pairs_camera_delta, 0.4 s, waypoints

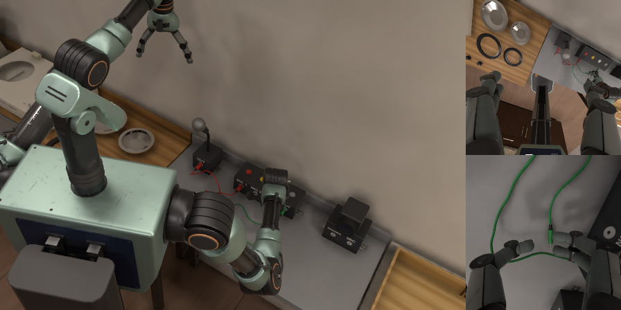R 114 233 1552, -6 68 73, 30 -69 66, 26, tips 0 -22 130, 12 21 131, -12 21 131. L -201 -296 1338, -7 68 73, 98 18 -7, 126, tips 0 75 145, 12 -74 147, -12 -74 147. Base. Camera 1327, 7 -68 -73

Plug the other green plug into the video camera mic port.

R: position x=+5 y=+11 z=+32 rotation rx=+0.0 ry=-0.7 rz=-0.5 grip=-11 thumb thumb_x=+0 thumb_y=+7 thumb_z=-3 index index_x=+0 index_y=-5 index_z=-2 middle middle_x=+0 middle_y=-5 middle_z=-2 | L: position x=+0 y=+0 z=+0 rotation rx=+0.0 ry=+0.0 rz=+0.0
